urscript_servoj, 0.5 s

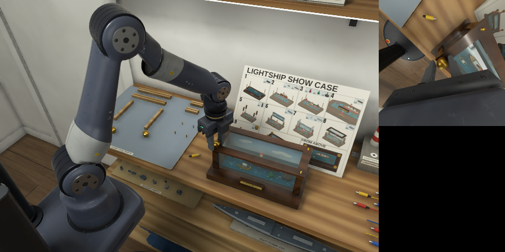R joints 31 34 95 0 51 -98, 419 -217 141, 0 0 -100, 92 -39 0, 33. Torso joints 575. Base. Camera -258 -539 877, 64 40 -66, 48 -88 -6
servoj([0.5445, 0.5886, 1.6637, 0.0008, 0.8878, -1.7191])
rq_move(179)
set_torso([0.575])
set_base([0.000, 0.000, 0.0000])

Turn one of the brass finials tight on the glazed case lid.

servoj([0.5447, 0.5917, 1.6599, -0.0001, 0.8918, -2.6925])
set_base([0.000, 0.000, 0.0001])
